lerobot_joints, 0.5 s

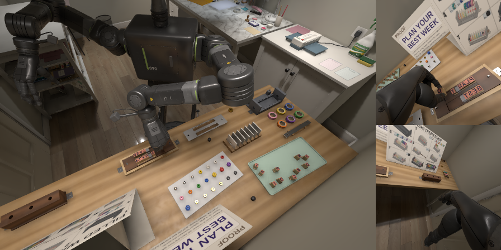R joints 57 114 -33 131 98 -64 29, 318 -401 240, 0 0 -100, 100 0 0, 96, tips 15 -12 123, 21 106 124, 4 106 125, -13 107 122, -28 104 102. L joints 108 16 -106 112 78 -93 133, 413 39 92, -12 -8 -99, -78 -61 14, 4, tips 15 -33 124, 16 -57 126, 7 -45 63, -10 -42 56, -22 -42 51. Torso joints 277. Base. Camera 721 217 694, -58 -9 -81, -15 99 0
{"right_j1.pos": 56.5, "right_j2.pos": 113.7, "right_j3.pos": -33.2, "right_j4.pos": 131.0, "right_j5.pos": 98.4, "right_j6.pos": -64.3, "right_j7.pos": 28.8, "right_grip.pos": 100, "right_thumb_x.pos": 14.9, "right_thumb_y.pos": -12.1, "right_thumb_z.pos": 123.1, "right_index_x.pos": 21.1, "right_index_y.pos": 105.7, "right_index_z.pos": 124.2, "right_middle_x.pos": 4.0, "right_middle_y.pos": 106.4, "right_middle_z.pos": 125.3, "right_ring_x.pos": -12.5, "right_ring_y.pos": 106.7, "right_ring_z.pos": 121.6, "right_little_x.pos": -28.1, "right_little_y.pos": 104.4, "right_little_z.pos": 102.2, "left_j1.pos": 107.9, "left_j2.pos": 16.5, "left_j3.pos": -106.3, "left_j4.pos": 111.9, "left_j5.pos": 77.7, "left_j6.pos": -93.2, "left_j7.pos": 132.6, "left_grip.pos": 4, "left_thumb_x.pos": 15.0, "left_thumb_y.pos": -32.6, "left_thumb_z.pos": 124.3, "left_index_x.pos": 15.8, "left_index_y.pos": -57.4, "left_index_z.pos": 126.1, "left_middle_x.pos": 6.6, "left_middle_y.pos": -45.3, "left_middle_z.pos": 62.7, "left_ring_x.pos": -10.0, "left_ring_y.pos": -41.9, "left_ring_z.pos": 56.2, "left_little_x.pos": -21.9, "left_little_y.pos": -42.1, "left_little_z.pos": 50.8, "t1.pos": 276.6, "forward.pos": 0.0, "left.pos": 0.0, "turn_left.pos": 0.0}

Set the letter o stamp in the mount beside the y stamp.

{"right_j1.pos": 56.5, "right_j2.pos": 113.7, "right_j3.pos": -33.3, "right_j4.pos": 131.0, "right_j5.pos": 98.4, "right_j6.pos": -64.3, "right_j7.pos": 28.8, "right_grip.pos": 100, "right_thumb_x.pos": 14.9, "right_thumb_y.pos": -12.0, "right_thumb_z.pos": 123.1, "right_index_x.pos": 21.1, "right_index_y.pos": 105.6, "right_index_z.pos": 124.2, "right_middle_x.pos": 3.9, "right_middle_y.pos": 106.3, "right_middle_z.pos": 125.3, "right_ring_x.pos": -12.6, "right_ring_y.pos": 106.7, "right_ring_z.pos": 121.6, "right_little_x.pos": -28.2, "right_little_y.pos": 104.3, "right_little_z.pos": 102.2, "left_j1.pos": 105.6, "left_j2.pos": 14.9, "left_j3.pos": -107.4, "left_j4.pos": 110.6, "left_j5.pos": 75.7, "left_j6.pos": -92.3, "left_j7.pos": 134.1, "left_grip.pos": 0, "left_thumb_x.pos": 16.6, "left_thumb_y.pos": -44.9, "left_thumb_z.pos": 120.5, "left_index_x.pos": 17.8, "left_index_y.pos": -44.7, "left_index_z.pos": 121.8, "left_middle_x.pos": 6.5, "left_middle_y.pos": -45.3, "left_middle_z.pos": 62.7, "left_ring_x.pos": -10.4, "left_ring_y.pos": -41.4, "left_ring_z.pos": 57.0, "left_little_x.pos": -21.3, "left_little_y.pos": -41.3, "left_little_z.pos": 51.0, "t1.pos": 276.7, "forward.pos": 0.0, "left.pos": 0.1, "turn_left.pos": 0.0}
